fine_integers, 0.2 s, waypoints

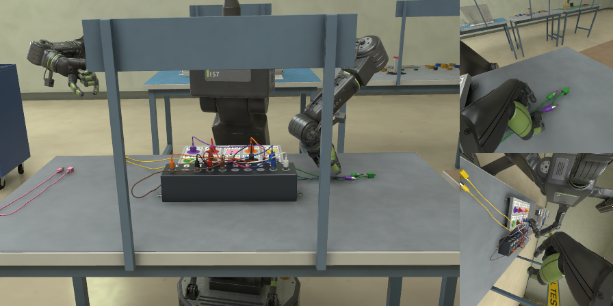R 397 -368 271, 65 57 -51, -65 76 1, 13, tips 15 27 124, 15 66 125, 6 43 74, -10 40 66, -22 39 59. L 303 390 27, -3 50 -87, 100 7 1, 10, tips 18 -29 106, 18 -65 107, 6 -43 75, -10 -40 66, -21 -39 60. Base. Camera 1688 394 530, -92 -23 -31, -23 97 -2
39655,-36810,27060,-7337,20030,4374,1285,1511,2712,12436,1525,6645,12510,646,4349,7439,-956,3991,6646,-2167,3909,5922,30305,39046,2704,-18522,-19899,-5017,966,1751,-2936,10602,1793,-6465,10746,641,-4340,7455,-960,-4019,6647,-2149,-3909,6004,0,0,0

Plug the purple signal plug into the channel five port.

39652,-36793,27067,-7337,20030,4373,1279,1510,2737,12431,1509,6612,12506,632,4369,7391,-955,3991,6652,-2154,3910,5932,30388,41204,1054,-19116,-19421,-5170,981,1749,-2862,10666,1790,-6391,10804,639,-4344,7480,-961,-4020,6656,-2129,-3912,6013,-4,7,-1
